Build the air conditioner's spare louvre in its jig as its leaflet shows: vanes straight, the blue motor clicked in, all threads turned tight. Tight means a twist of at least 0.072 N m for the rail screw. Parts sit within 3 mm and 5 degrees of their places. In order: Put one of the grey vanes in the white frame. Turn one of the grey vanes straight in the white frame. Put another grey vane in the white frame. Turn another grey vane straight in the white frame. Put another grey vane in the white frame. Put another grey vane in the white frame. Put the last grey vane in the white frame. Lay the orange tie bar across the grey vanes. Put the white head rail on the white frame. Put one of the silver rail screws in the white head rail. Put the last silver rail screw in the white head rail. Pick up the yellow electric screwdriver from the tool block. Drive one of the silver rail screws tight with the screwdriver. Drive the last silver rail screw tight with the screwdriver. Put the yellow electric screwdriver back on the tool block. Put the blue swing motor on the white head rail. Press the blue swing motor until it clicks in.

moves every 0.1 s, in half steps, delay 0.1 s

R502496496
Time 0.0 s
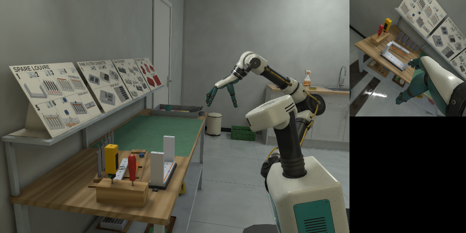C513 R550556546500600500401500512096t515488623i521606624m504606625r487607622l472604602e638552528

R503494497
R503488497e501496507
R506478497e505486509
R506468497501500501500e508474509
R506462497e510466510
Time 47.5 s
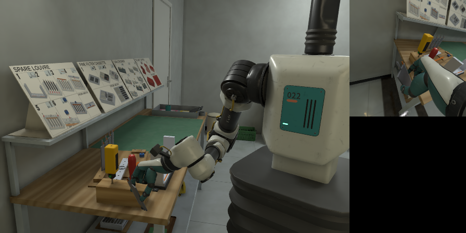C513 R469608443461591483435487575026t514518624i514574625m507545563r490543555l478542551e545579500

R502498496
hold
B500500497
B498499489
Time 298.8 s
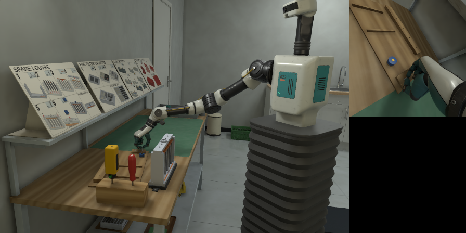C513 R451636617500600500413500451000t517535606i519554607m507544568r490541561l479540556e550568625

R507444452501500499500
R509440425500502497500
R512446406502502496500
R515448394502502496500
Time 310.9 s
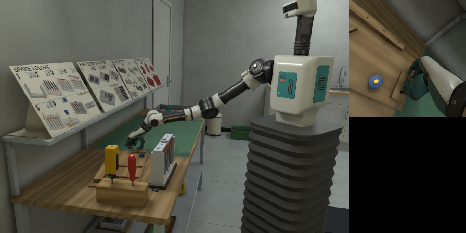C513 R441640617500600500400500500008t517530606i518564607m507543574r490541566l478539559e544572609

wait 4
R506494497
hold
hold
hold
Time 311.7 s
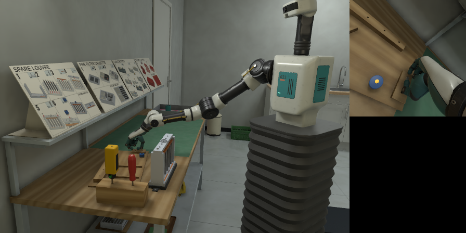C513 R441640617500600500400500500008t517530606i518564607m507543574r490541566l478539559e544573609

Rt500505500i500495500
hold
hold
Ri500495500
Rt500501500
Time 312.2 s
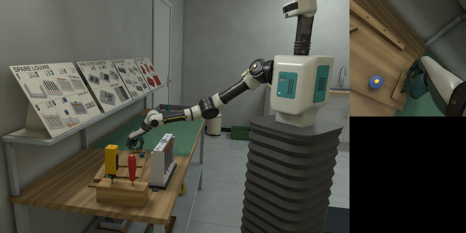C513 R441640617500600500400500500001t517535606i518559608m507543574r490541566l478539559e544573609

Rt500497500i500495500
Rt500496500i500495500
Ri501495500
Rt500502499i500499499r500500499
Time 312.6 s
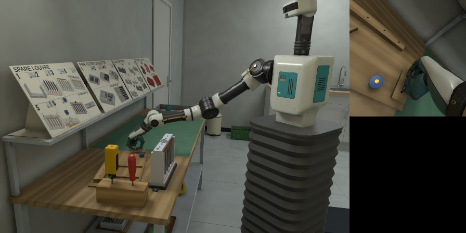C513 R441640617500600500400500500000t517533606i519554608m507543574r490541566l478539559e544573609

Rt500504499m500500497r500500497l501500498
Ri500499498
Rm500500497r500500497l501500497
Rm500500497r500500497
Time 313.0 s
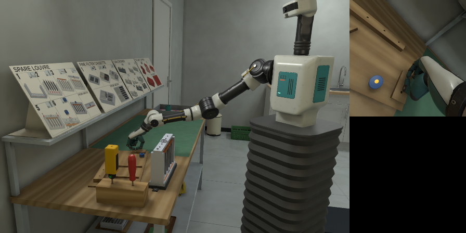C513 R441639617500600500400500500000t517535606i519554608m507543571r490541564l479539558e544573609

Rl500501498
hold
hold
R504488499
R504478499
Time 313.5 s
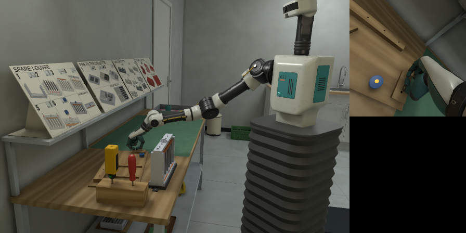C513 R442639617500600500400500500000t517535606i519554608m507543569r490541561l479540555e544573609

R504470499
R506462497
R516446485501502499500
R528430468501504499500
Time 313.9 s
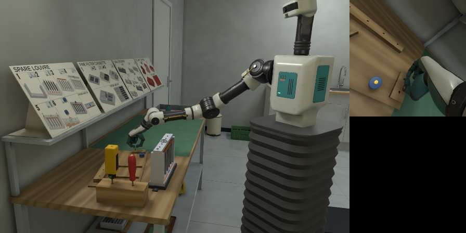C513 R442634617500600500400500500000t517535606i519554607m507543569r490541561l479540555e547573614

R545422449502506496500
R558420436502508496500
R567424431503508497500
R570422431501508499500
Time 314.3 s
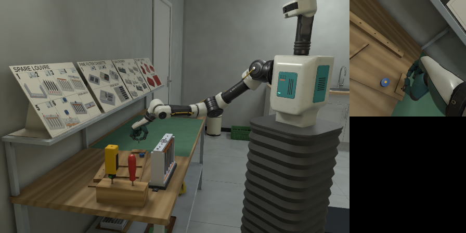C513 R449621608501600501400501504000t517535606i519554607m507543569r490541561l479540555e553573622

R571424435501508499500
R574424435501508499500
R575426437501508499500
R576428438500508500500
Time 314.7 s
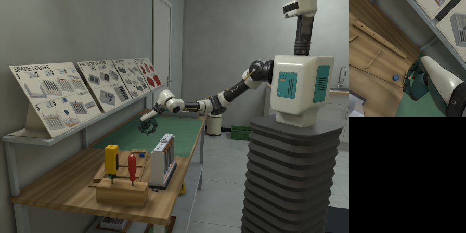C513 R463606595501600503400501510000t517535606i519554607m507543569r490541561l479540555e558572629

R581436440497508500500
R583442443497508500500
R582458450497508500500
R573476458497506500500
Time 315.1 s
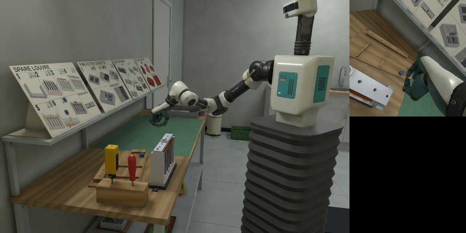C513 R481592582500600502401499516000t517535606i519554607m507543569r490541561l479540555e561575628

R554498470
R533512482499502499500
R513518490
R504514493t500503499i500498500m500501499r500501499
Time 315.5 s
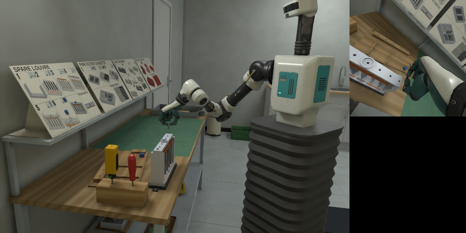C513 R491592578499600500402499519000t517535606i519554607m507543569r490541561l479540555e565582624

R502508496
hold
hold
hold
